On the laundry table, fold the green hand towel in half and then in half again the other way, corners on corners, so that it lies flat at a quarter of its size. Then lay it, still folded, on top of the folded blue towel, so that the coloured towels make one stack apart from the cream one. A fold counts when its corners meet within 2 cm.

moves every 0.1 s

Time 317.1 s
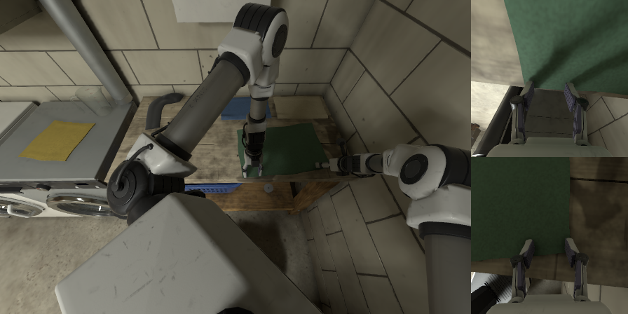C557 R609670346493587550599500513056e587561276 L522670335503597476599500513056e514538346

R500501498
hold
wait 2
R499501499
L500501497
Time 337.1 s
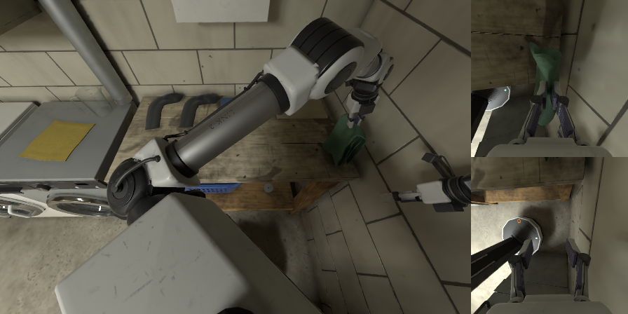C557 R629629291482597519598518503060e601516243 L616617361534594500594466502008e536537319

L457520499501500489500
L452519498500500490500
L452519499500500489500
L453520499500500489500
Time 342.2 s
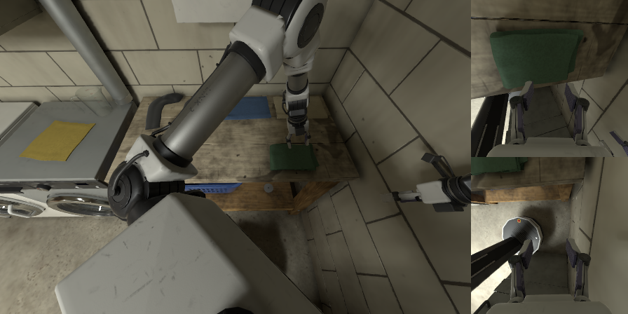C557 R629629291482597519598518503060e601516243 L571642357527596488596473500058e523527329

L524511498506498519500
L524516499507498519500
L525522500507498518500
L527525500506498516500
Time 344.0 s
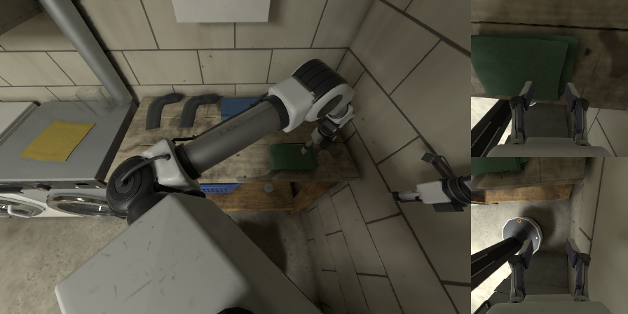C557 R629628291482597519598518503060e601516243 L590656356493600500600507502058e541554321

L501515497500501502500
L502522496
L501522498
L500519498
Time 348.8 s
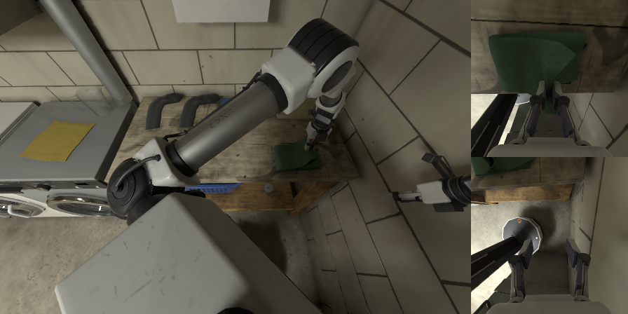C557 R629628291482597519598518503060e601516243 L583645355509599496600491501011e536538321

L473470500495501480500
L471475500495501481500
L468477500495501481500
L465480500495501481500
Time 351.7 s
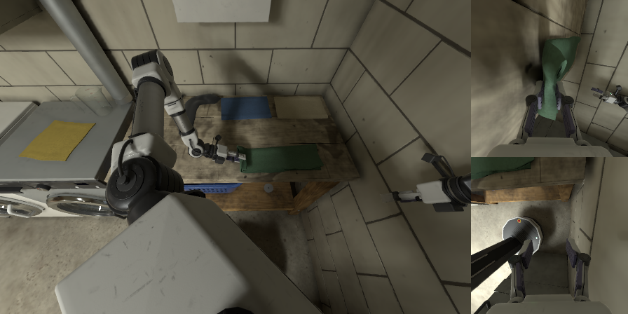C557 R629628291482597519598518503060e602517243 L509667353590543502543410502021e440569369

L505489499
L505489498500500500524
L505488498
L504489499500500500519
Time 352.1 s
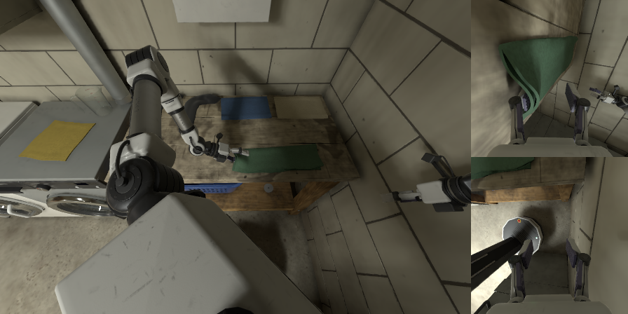C557 R629628291482597519598518503060e602517243 L511663353590543502543410502060e437566369

L504490500
L503493499
hold
hold
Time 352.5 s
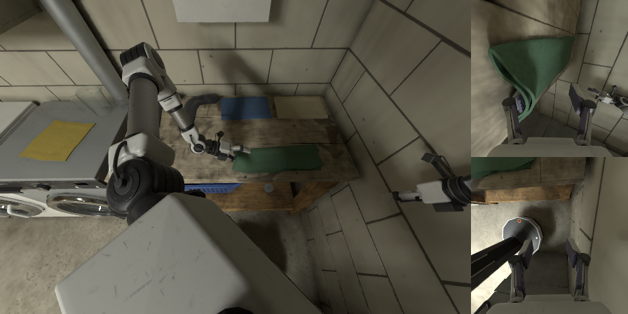C557 R629628291482597519598518503060e602517243 L513660353590543502543410502072e436565368

hold
hold
hold
L500498498
hold
hold
L500499498
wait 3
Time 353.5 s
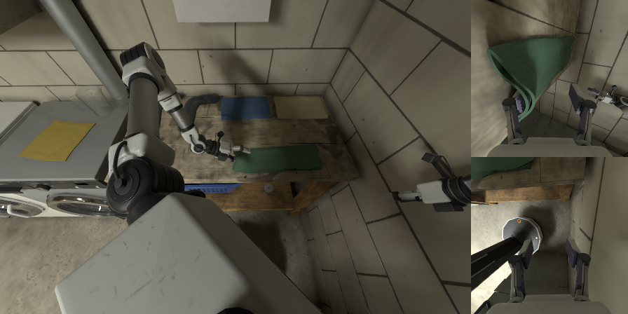C557 R629628291482597519598518503060e602517243 L513660353590543502543410502072e436565368

L493498500500507500500
L486498501499513500500
L481498503499518500500
L481499503498519500500
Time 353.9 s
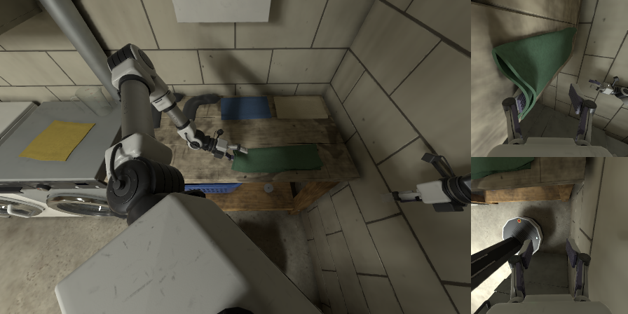C557 R629628291482597519598518503060e602517243 L509660353590543489543410497072e427565365

L482499503498520501500
L484498503498520501500
L483494503498519502500
L483487503498518503500
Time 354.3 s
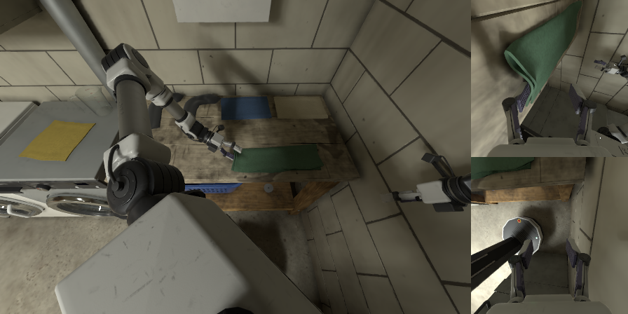C558 R629628291482597519598518503060e603517243 L502659355583543466542410488072e425564364

L488479503496517506500
L495473503495516510500
L503469503495516512500
L510468503496514513500
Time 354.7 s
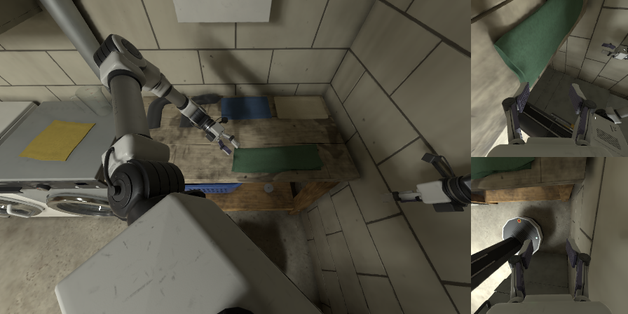C557 R630628291482597519598517503060e603517243 L500652357571548449547413484072e426558363

L520473502498508515500
L529481501501500517500
L531488499504495518500
L530493498505494518494
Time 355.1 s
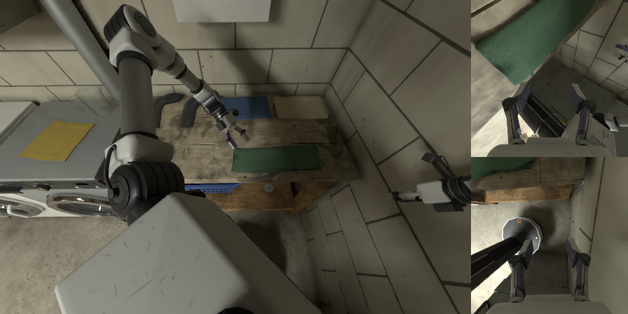C558 R629628291482597519598518503060e602517243 L509643358554563444565427481072e441544364

L528495499505493518500
L529496499505493518500
L532496500505493518500
L535497499505494518500
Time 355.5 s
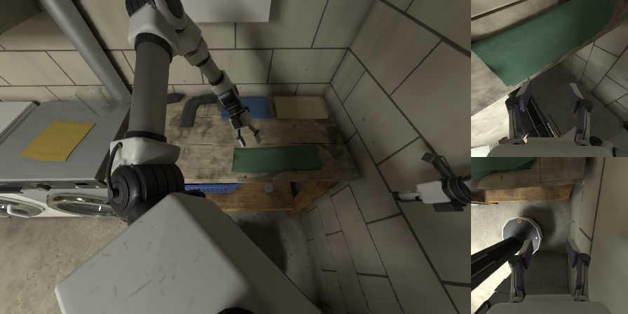C558 R629628291482597519598517503060e602516243 L521642358541578453583446483066e463532362

L540499498507493516500
L543501498509491515500
L539503497511490513500
L533505497512490512500
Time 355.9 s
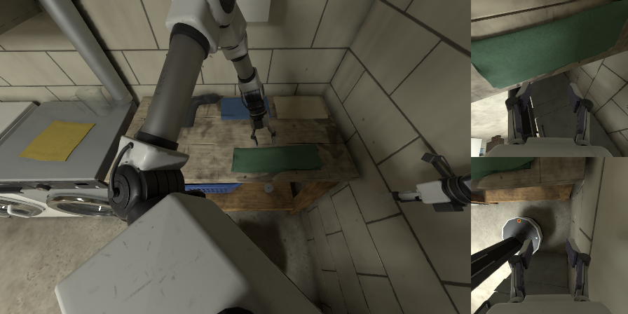C557 R629628291482597519598517503060e602516243 L534642358528589463593465487066e490525352

L529506497513490512500
L527507497513491512500
L527508497513491512500
L527512496512491512500
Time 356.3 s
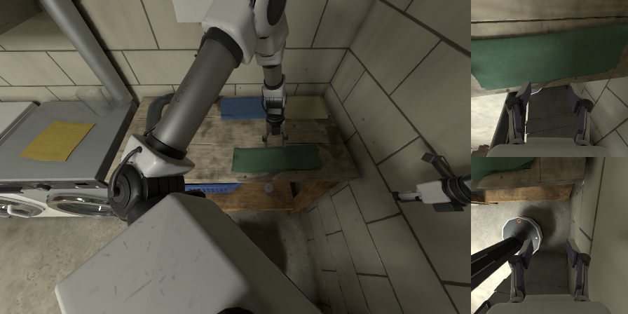C557 R629628291482597519598517503060e602516243 L547645357514598484599485496066e511523338

L523519497512490512500
L517527497512491511500
L508529498508494507500
L502527499
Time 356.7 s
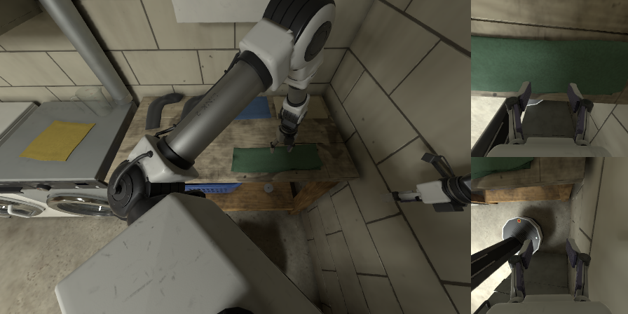C557 R629629291482597519598518503060e601516243 L554655356500600499600500506066e527531329

L499516500501499500500
L498506500
hold
hold
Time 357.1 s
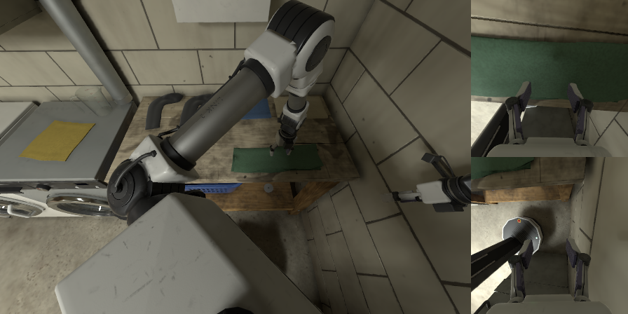C558 R629628291482597519598518503060e602516243 L554659356500600500600500507066e528534329

hold
R498504511501500499500 L492493496499501499488
R496510524503500498500 L482487493497501499500
R494517539506501497500 L469483489494501499500
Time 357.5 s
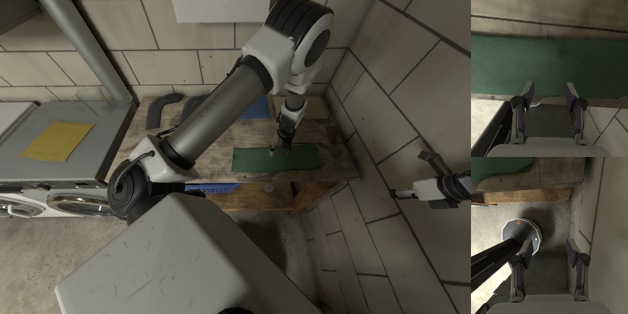C557 R629629293483597519598517503060e600518247 L552657356500600499600500506055e526532330

R492521548509501496500 L460484487491501498500
R492524555512502494500 L453490485488502498500
R492525556513502493500 L451496485487502498500
R492526556514502493500 L449501484486502498500
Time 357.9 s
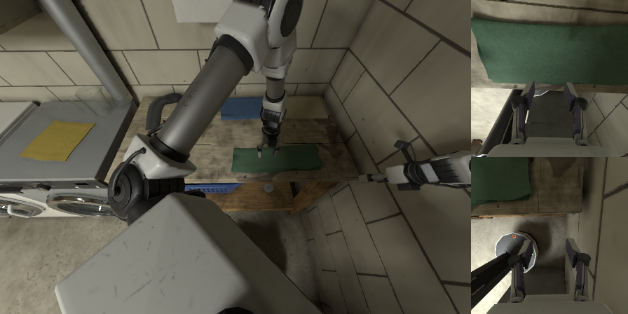C557 R626639315490594532599510503060e596528258 L535653350503599485600497504054e513525339

R492526555514502494500 L450502484486502498500
R490529552513502494500 L450503483488502498500
R487532548511501495500 L452504483490502499500
R485534543508501496500 L459513484493501500500
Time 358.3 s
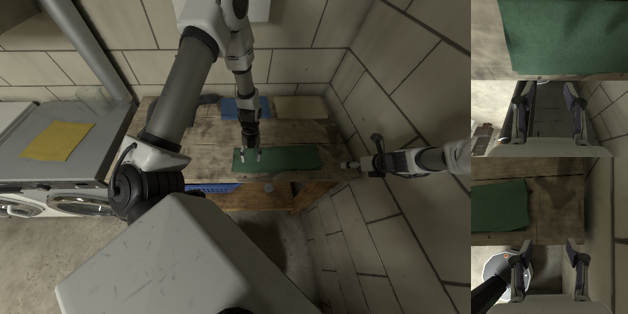C558 R624649332497589545600503502060e592543268 L519654345506595471600494503054e491526353

R485533537 L469521487
R489526526503501499500 L481523491
R494520517 L491519494500501501500
R497514509 L496514496
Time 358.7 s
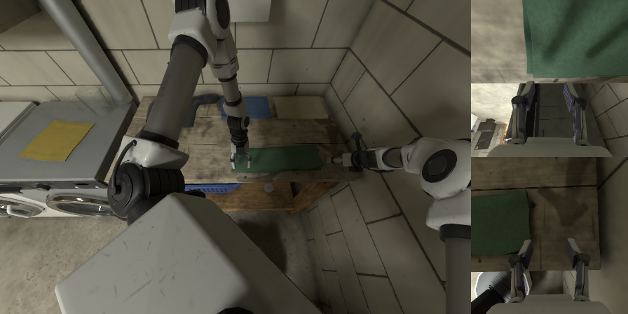C558 R619661346499587549600500502060e590556273 L508662341506594466600494502054e485534359

R498512505 L497511496
R498512502 L497510497
R499513500 L498510498
R500513499 L499510499
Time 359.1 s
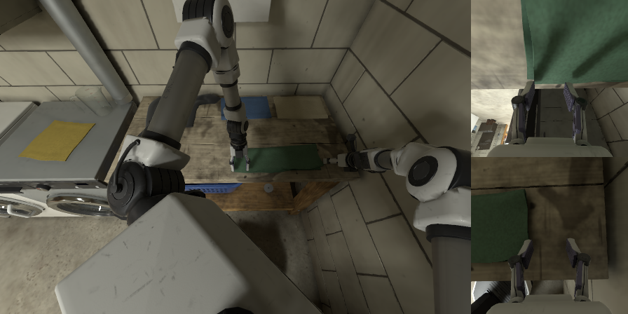C558 R618667348499587549600500502060e590562274 L508666340506594466600494502054e488538360

R500512498 L500509499
R500507498 L500506499
hold
hold
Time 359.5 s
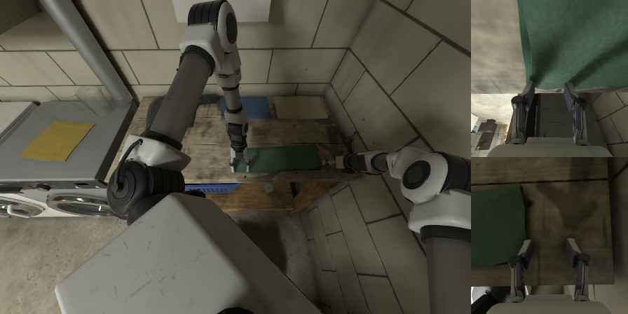C558 R618670349499587550600500502060e591565274 L508669340506594466600495502054e489541361

L499500499
hold
hold
hold
R500499496
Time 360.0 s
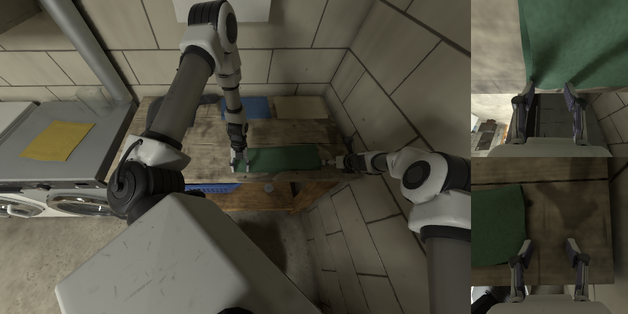C557 R618670349499587550600500502060e591565274 L508669340506594466600495502054e489541361

hold
hold
hold
R499500497 L499497499
R499500496 L499494499
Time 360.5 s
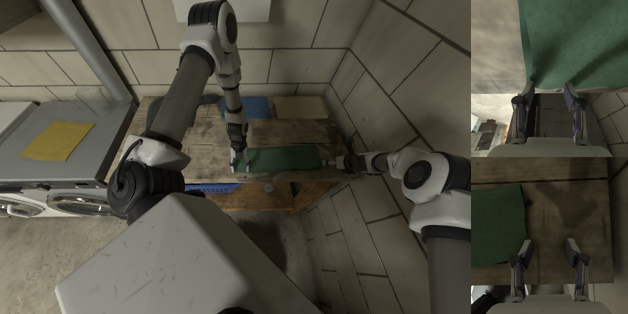C557 R619670348499587550600500502060e591565274 L508669340506594466600495501054e489540361

R499500494 L497494499
R499500491 L495496499
R498500489 L495499498
R498499488 L497501499
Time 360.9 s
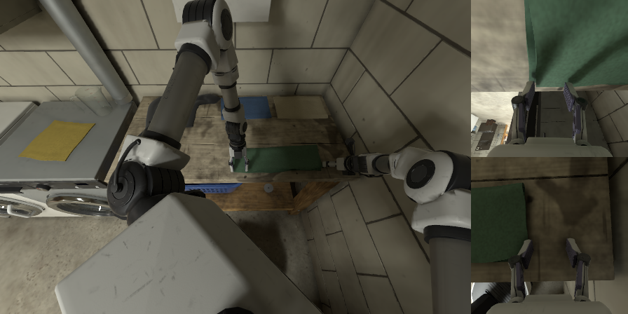C558 R618670346499587550600500502060e591563274 L506668340506594466600494502054e486540361

R498499489 L499503499
R499500490 L500503499
R499500492
R499500493 L499500499
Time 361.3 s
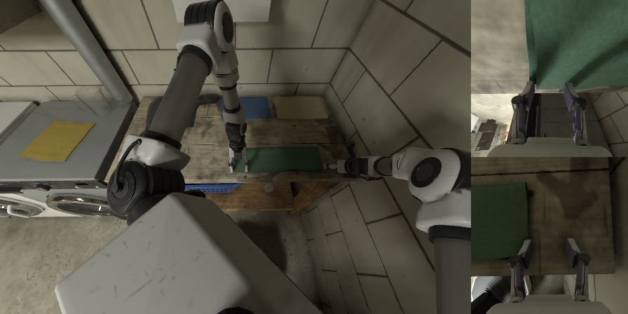C558 R618670343499587550600500502060e591561274 L506669340506594466600494501054e487541361

hold
hold
hold
R497491497500500501496 L502499499500500500493
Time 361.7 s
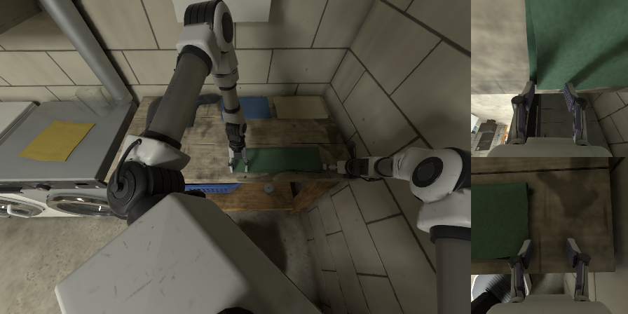C558 R618670343499587550600500502060e592561274 L506669340506594466600494501054e487541362

R492483497500499502500 L503498499500500500490
R484482497500499502500 L504498499500500500490
R475489497500500503500 L504497499500500500490
R471495498500500503500 L504498499500500500490
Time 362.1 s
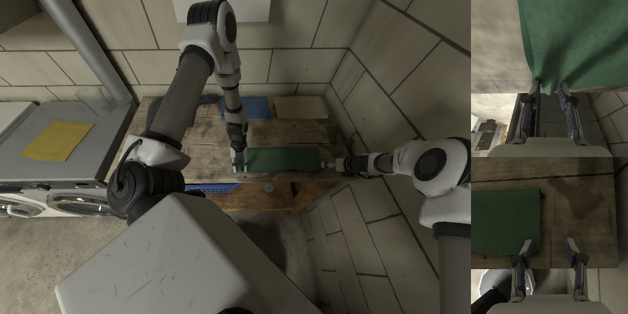C558 R611665343496587550600503502056e588555274 L508669340506594466600494502033e489540361

R472498498 L505498500500500500490
R480503498500499502500 L506498499500500500490
R488508498 L506498499501500500490
R495511498 L506498499501500500490
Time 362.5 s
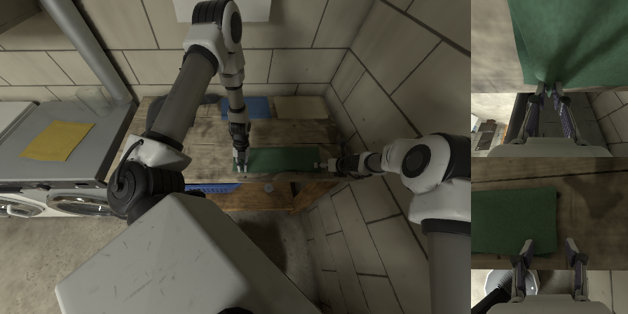C558 R605666343494587549600505502056e583555276 L510668340506594466600494501014e492540359

R498511498501500500500 L506499499500500500493
R499506498 L505499499
L504499499
hold
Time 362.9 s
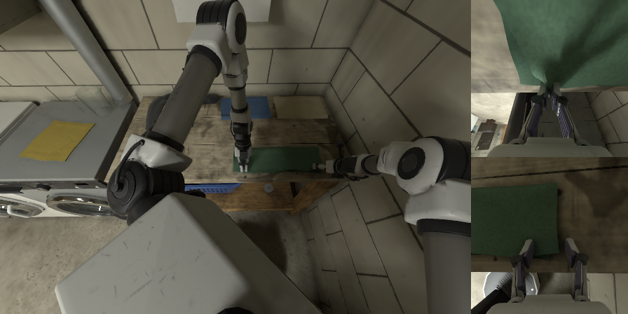C558 R604669343494586550600505502056e583557277 L512668341506594466600494501006e494540358

hold
hold
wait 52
R501499497500500500493 L503499499
R503499497500500500485 L507499499
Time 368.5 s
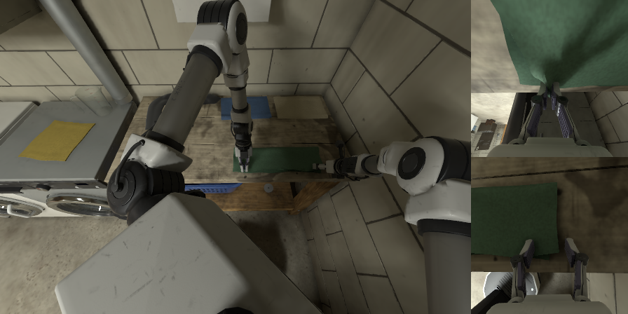C558 R605669343494587550600505502051e584557276 L513668341506594466600494502006e495539358

R505499497 L510499499
R505499497500500500490 L511499499
R505499497 L511499499
R504499498500500500492 L510499499
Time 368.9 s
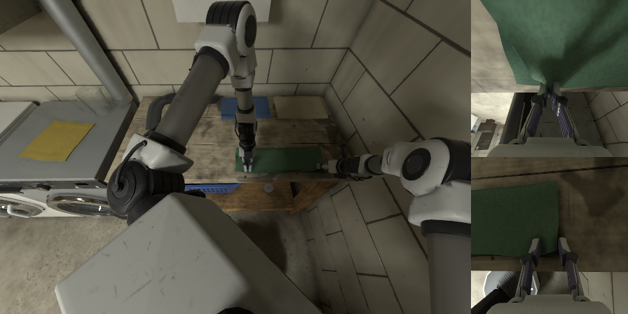C558 R607669343494587550600506502029e585557276 L517668341505594466600495501006e500539356

R505500498 L510499499
R505500498500500499492 L510499499
R505500498 L510500499
R505500498500500500493 L510500499
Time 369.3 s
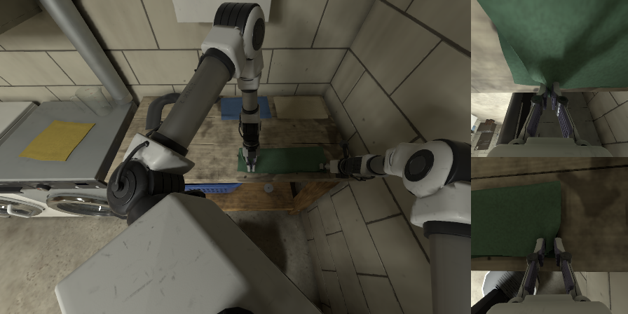C557 R608669343494587550600505502014e586558276 L521668341505594466600495501006e504539354

R505500498 L510499499
R505500498501500500497 L510499499
R504500498 L509499499
R503500498500500499497 L507499499
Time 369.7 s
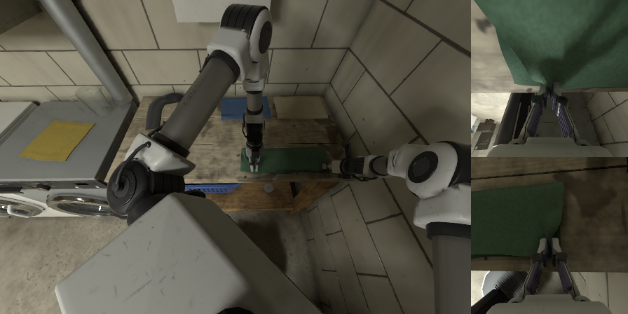C557 R610669343494586550600506502006e588558275 L524668341505594466600495501006e508540352

hold
hold
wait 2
R500500498
R500499498 L501498498
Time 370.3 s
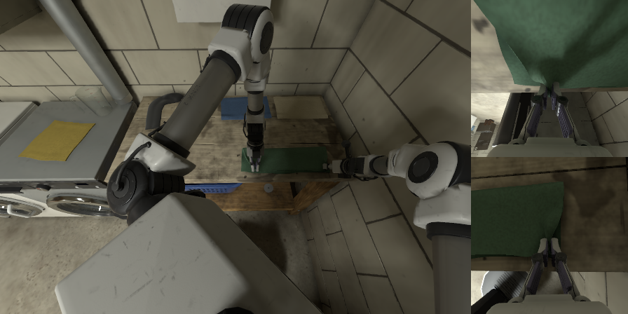C557 R611669343494587550600505502004e588558275 L525668341506594466600494501006e508540351

R500495497 L501495498
R500490496 L500490497
R499484495 L500484495
R498480494 L499480494
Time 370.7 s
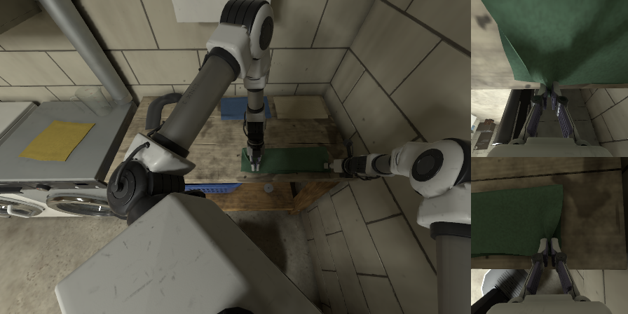C558 R611666342495587550600505502004e587555274 L525665340506594466600494502006e507537350

R498479494 L500479495
R499481494 L500481496
R500488496 L500488497
hold
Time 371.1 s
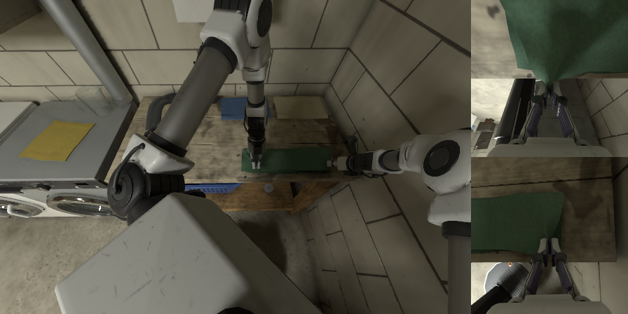C557 R611659341495587550600505502004e586549274 L525658339506594466600494501006e506530348

R500499498
hold
hold
hold
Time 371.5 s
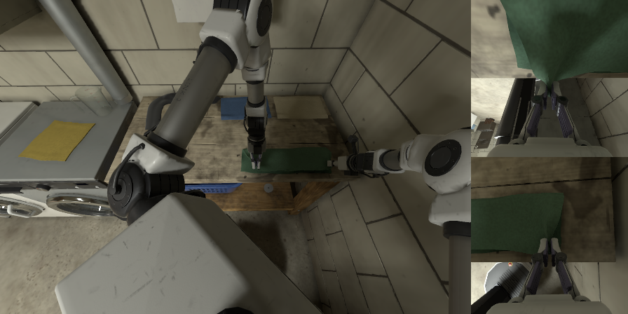C558 R611659341495587550600505502004e585549274 L525658339506594466600494501006e505530348

R494501494 L494501500
R488504491 L488504503
R484506490 L485507505
R485508491 L485510505
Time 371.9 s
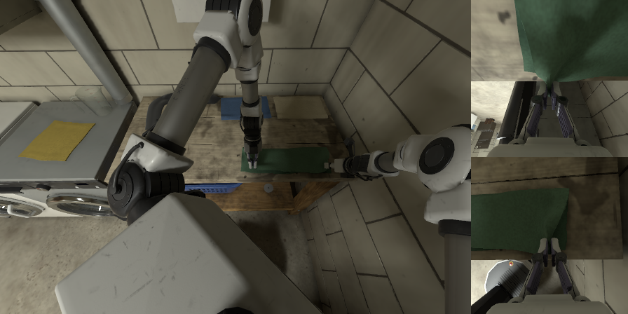C558 R606661339495587550600505502004e583548274 L521660341506594466600494501006e501532351

R489512493 L490513503
R494516496 L494515501
R497518498 L498516500
R500515500501500500511 L499514499501500500510
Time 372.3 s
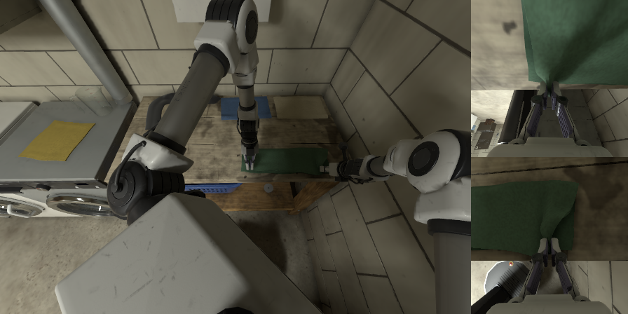C558 R604667338494587549600505502004e583552276 L519666342506594466600494501006e500537355

R502510499 L498509499
R505503499500500500526 L495504499501500500522
R507500498 L492500498
R509500498500500500521 L491500498500500500520
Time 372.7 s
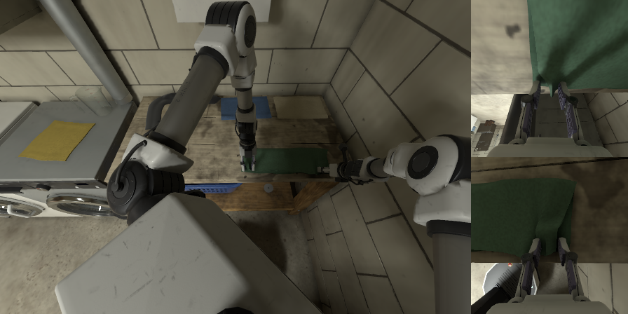C558 R607669338494587549600505503035e585555275 L517668342506594466600494501036e500539356

R510501499 L490500498
R510502499500500500517 L490502498500500500521
R509502500 L490502497
R507502499 L491503497
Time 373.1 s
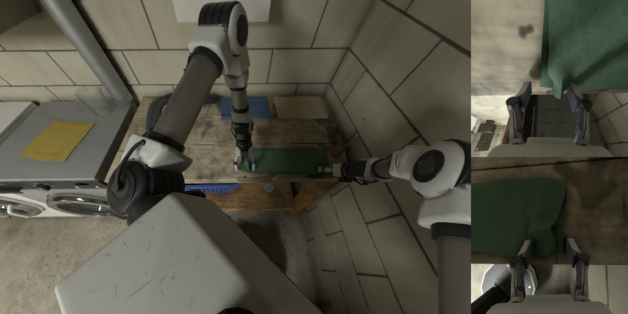C558 R610669339494587549600505503060e588557274 L513669341506594466600494501065e495540358

R504501498501501500500 L493501498
L497500498
hold
hold
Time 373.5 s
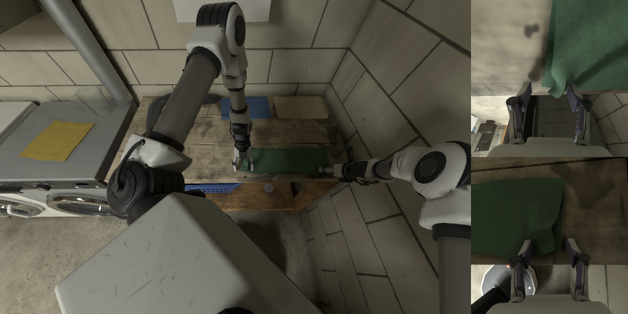C558 R611670339494586550600506502060e589557274 L512669341506594466600494501064e494541359

hold
hold
R499492498500500496500 L500492499500499504500
R498485498500500494482 L501484499500499507478
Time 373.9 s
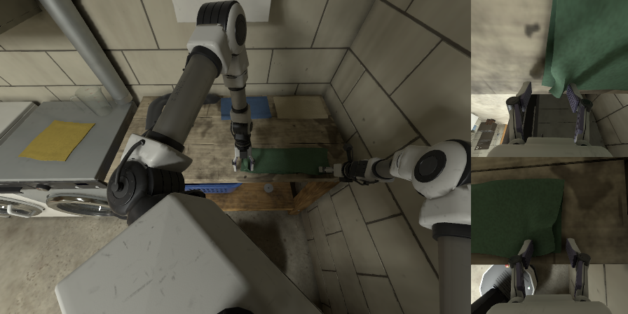C558 R611668339497587550600503502060e589557274 L512668341504594466600497502064e494540358

R494482497500500495500 L505481499
R490486496500500498466 L510484499500500503460
R488492496 L513491500500500501471
R489497497500500500503 L514497501
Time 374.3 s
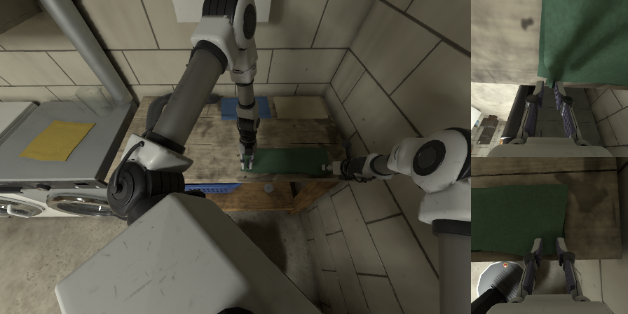C557 R608664339499587550600500502025e583551275 L516663342500594466600501502020e499535354

R494503497 L508504500500500499504
R498506498500500500504 L502507499499500499511
R501508498 L497508498
R501507498500500500505 L496508499500500500505
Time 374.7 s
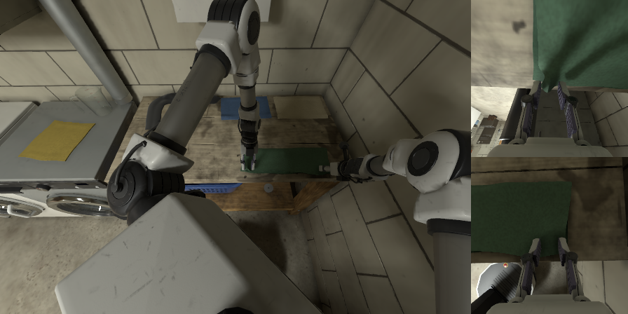C558 R607666338499587550600500502035e583552276 L516666342500594465600500502035e501537354

R502506497 L495507498
R503505497501500500506 L496506499501500500507
R503504498 L496504498
R503502498500500500505 L495502498500500500506
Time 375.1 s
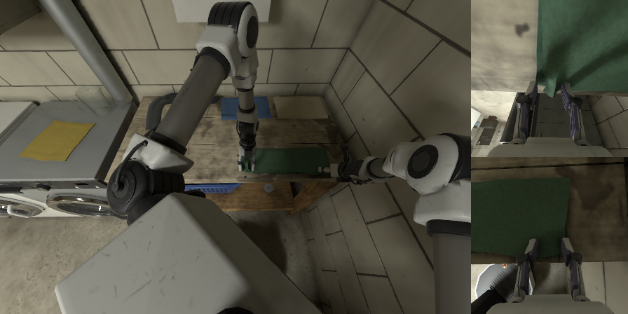C558 R608668338499587550600500502043e584554275 L515668342500594466600500502044e501540355

R503501498 L495501498
R503500498 L496500499
hold
L499499498
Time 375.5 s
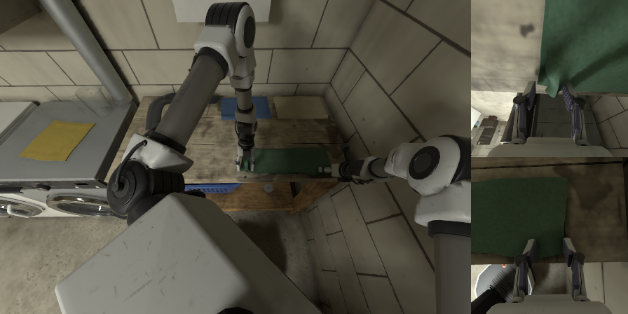C558 R610668339499587550600500502048e586555275 L514669342500594466600500502050e499540356

hold
hold
hold
L501491500
L504483501
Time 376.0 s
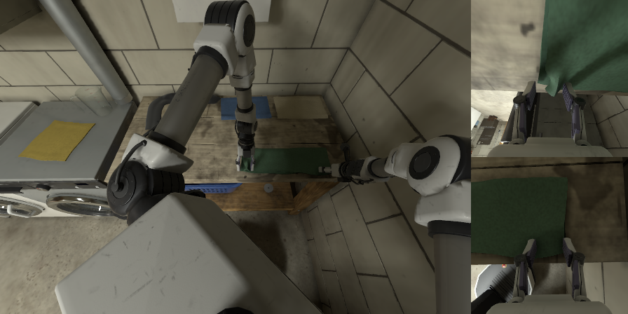C558 R609668338499587550600500502048e585555275 L514667342500594466600500502050e499539356

L515482502
L525488502
R500500498 L524498501
L514505500
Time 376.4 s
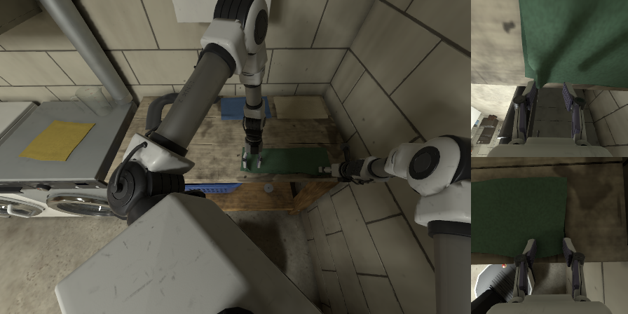C557 R609669339499587550600500502048e585555275 L521664343500594466600501502050e504535351

L501509500500500499500
L493508499
L490507499
L490505498
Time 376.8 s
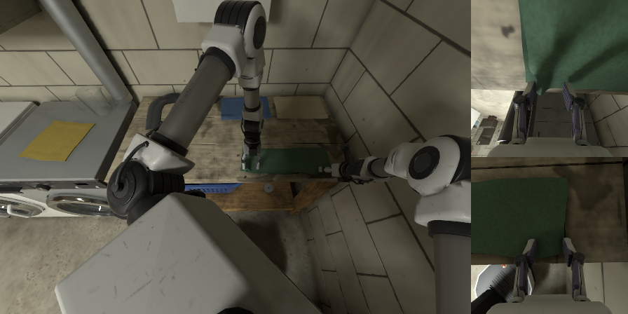C558 R610668339499587550600500502048e586555275 L520667343501594466600500502050e505538353

L492504498
R500498497 L493503498
R501488496 L494502499
R502476494498499501512 L495502499500500500505
